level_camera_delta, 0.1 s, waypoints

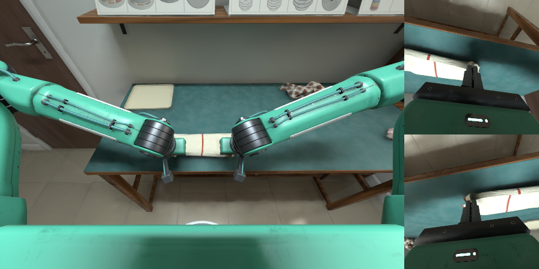R 112 452 295, 0 91 40, -100 0 -1, 2. L -106 451 290, 1 91 40, -100 1 -1, 2. Base. Head 0 50. Camera 1285, 0 77 64, 100 0 0

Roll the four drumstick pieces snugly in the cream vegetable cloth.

R502510496509500500498 L500512496508500501498 B500500500 E500499
